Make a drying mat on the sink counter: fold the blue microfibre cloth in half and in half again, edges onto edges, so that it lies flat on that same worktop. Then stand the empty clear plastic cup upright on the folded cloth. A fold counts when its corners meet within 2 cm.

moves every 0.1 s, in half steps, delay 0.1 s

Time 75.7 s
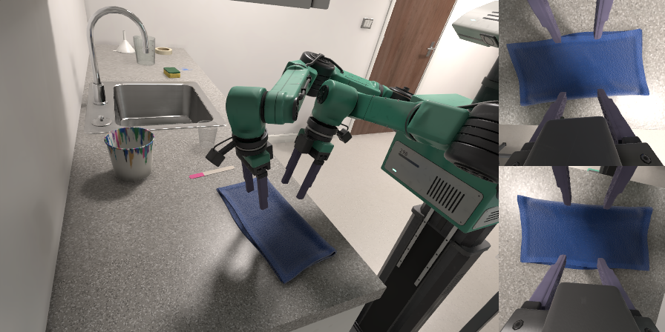C533 R514616385522597512548500412054e542552440 L536616396479597489452500588053e583542339

R504568496499496501500e494530495 L503568497
R506556497e496526496 L504554498501498501500
R504538498e498514496 L504538498
R503522500500500500489e498510493 L503522500500498500490
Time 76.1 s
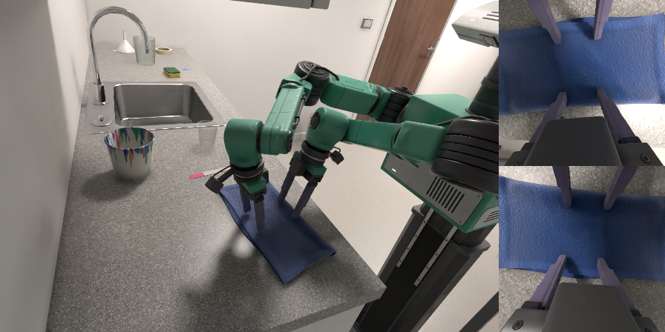C533 R515628384521597512549500413054e542557439 L536628396479597488451500587053e581547340

L501508501
R501502501499500501490 L501502501500500500490
L501502501500500500490
R502500504500500500490 L501502501500500500490
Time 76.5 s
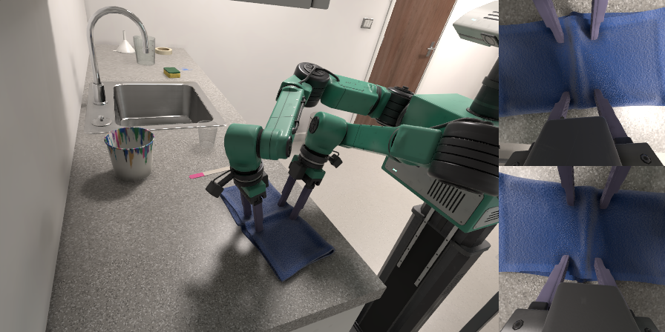C533 R515629384521597512549500413044e542557439 L536629396479597488451500587034e581548341

R502502504500500500490 L501502501500500500490
R500502503500500500490 L500500503501500499490
R500500503500500500490 L500500503501500499490
R499500504500500500490 L501502501500500500490
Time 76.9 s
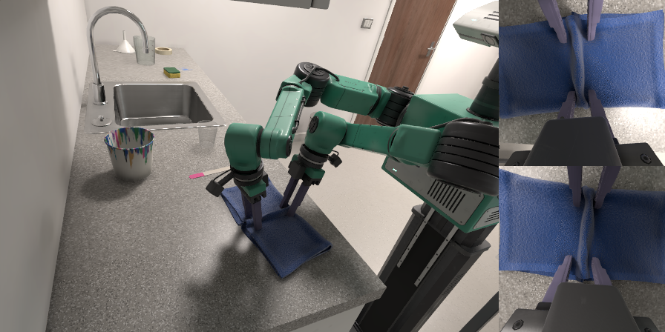C533 R515629385521597512550500413029e542557440 L536629397479597488451500587014e581548341

R499502504500500500490 L501502501500500500493
R502502504500500500490 L500502503500500500493
R500502503500500500490
R500502503500502500493
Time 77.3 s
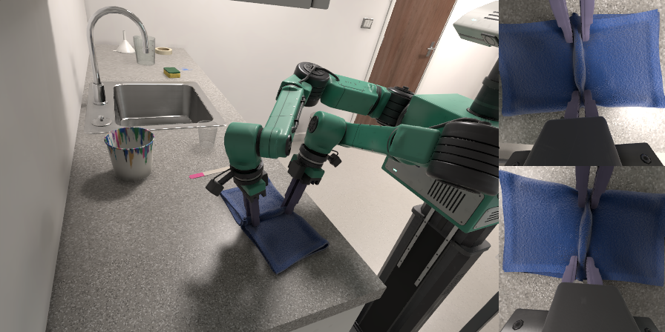C533 R514629385521597511550499413011e542557440 L536629397479597488450500587007e581548341

R501502501503502500495
R500502500501500501495
R500502500500500500500
L501500501
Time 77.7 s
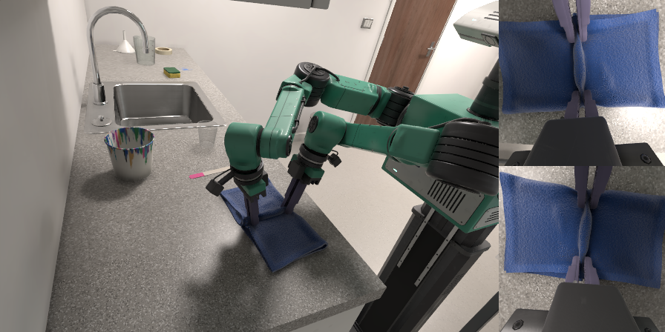C533 R514629385521597512549500413008e542557440 L536629397479597488450500587007e581548341

R500492503501500501500 L503492503503500500500
R499480507503502503500 L502478504504502501500
R498456514507502504500 L500456511509504505500e509478487
R496434521511504505500 L499434518513504507500e514470483
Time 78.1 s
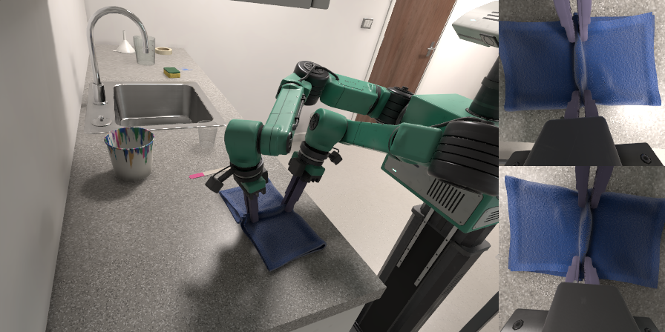C533 R514625387520597514549503413008e542555441 L535624398477597491452496587007e582546340

R495416528514504508500 L498418526516504509500
R493408534516504509500 L495408531519504509500
R491404538519506509500e513456495 L493406534519506509500
R491404538519506509500e515446487 L493408534519506509500
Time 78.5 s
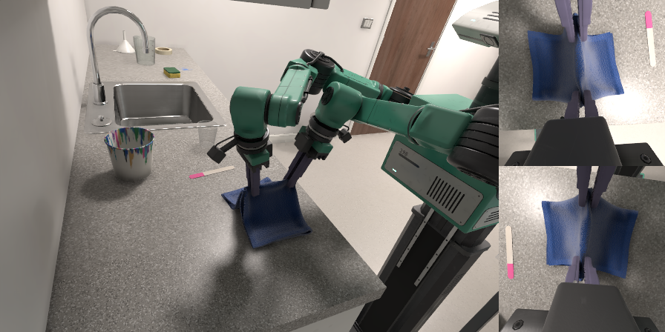C533 R512607394515596524545515412008e544547442 L534606405471595504455482588007e585540336

R493408534519506509500e522442482 L494412530519506509500
R494414530517506508500e525444477 L497416524519504509500
R496434519514504505500e523456475 L499436516513504507500
R500458506510502504500e518470475 L502460504507502504500
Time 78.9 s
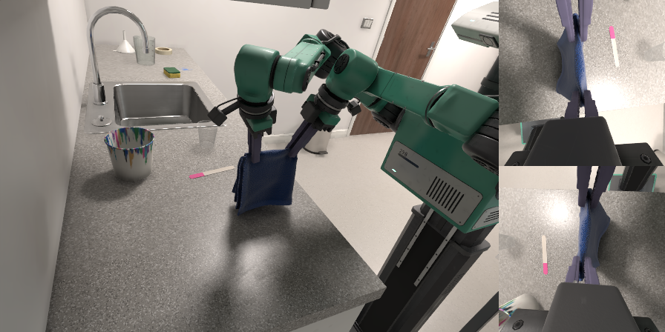C533 R510590400511593534541527413008e549536439 L532589410465592516460470586007e587536334

R509486487e509486476 L509488487
R517506467500500500500e503498473 L519508465500500500500
R528524444496500499500e499508466 L529524442497500497500
R537534425494500497500e499514458 L537534425496500496500
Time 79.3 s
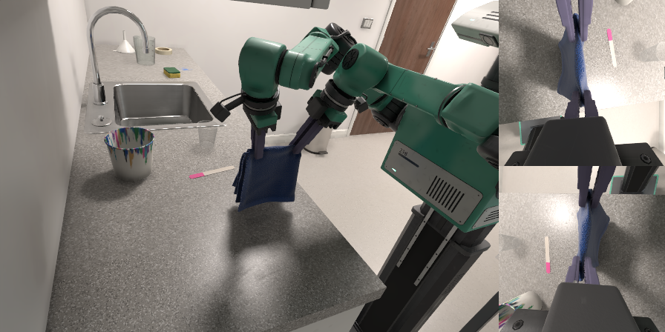C533 R513590394511593534541527413008e550534434 L535590404465592516460470586007e590536327

R543542414494500497500e498520449 L543542417493500496500
R545548411493500499500e500522442 L544548412493500496500
R545554414493500499500e502528442 L544554412493500496500
R541554418493500499500e505532442 L541558418493500496500
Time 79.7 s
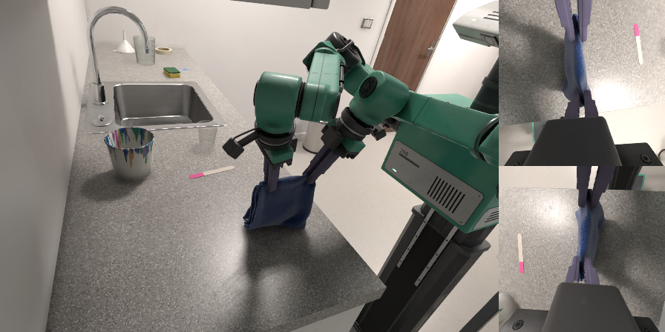C533 R522601375513594531541523412008e550539423 L544600385467594512459474588007e597539312

R536556427493502499500e505534447 L537558428493500496500
R531556438494502497500e508534453 L532556440493500496500
R523550458494500497500 L524550457
R515540475 L516540474496500499500
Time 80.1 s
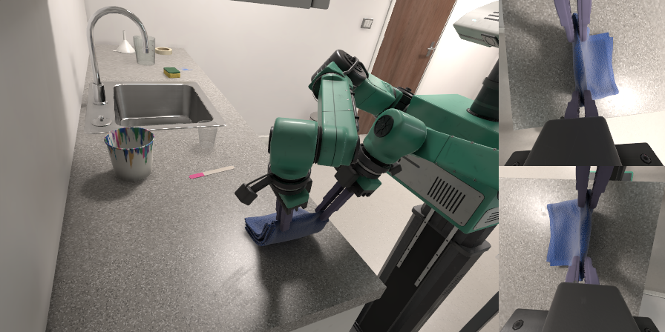C533 R528612362515595527542519411008e551545413 L550612372469595509459478588007e604544302

R507522490 L508522491
R503506500 L503506500
hold
hold
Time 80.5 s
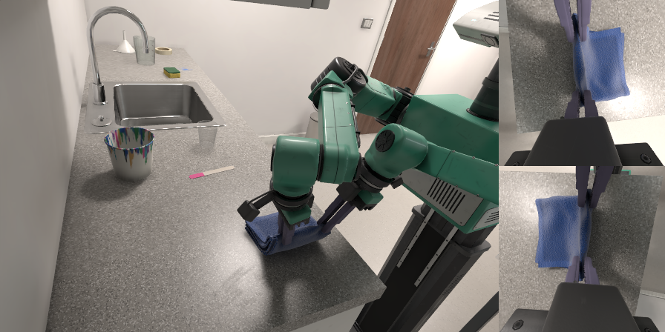C533 R529616360515595526542518411008e551547412 L551615370469595508459479589007e604546301

hold
hold
R500498503
L500500503
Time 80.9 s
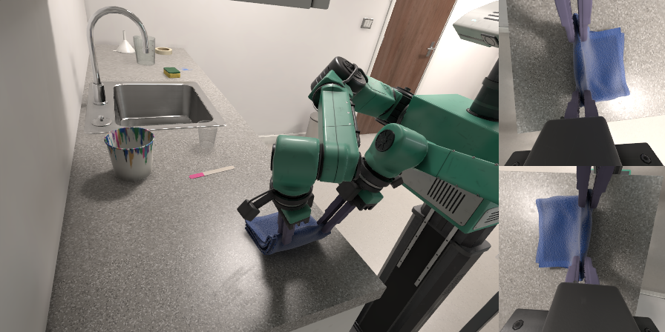C533 R528615360515595526542518411008e551547412 L551615370469595508459480589007e604546301

R500498503
hold
hold
R499490507 L500490506
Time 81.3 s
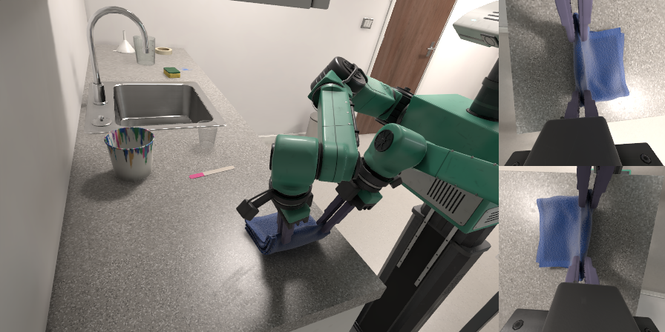C533 R528615360515595526542518411008e551547412 L550615370469595508459480589007e604546301

R495480514 L498480514
R488468530501500501500 L488468530503500500500
R480458547503500503500 L480458547504500501500e477480530
R474454563503500503500e494472538 L472454565506502503500e467476543
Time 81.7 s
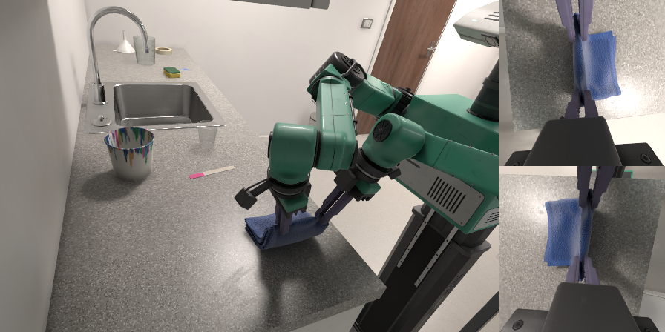C533 R526610366514595528542520411008e550544417 L548609376469595509459478588007e601543305

R467454576506502503500e494472544 L467454576506502503500
R464456582506502503500e492478547 L466458580506500503500
R464458582506500503500e493482551 L464458582507500504500
R464458582506500503500e497482547 L466458580507500504500
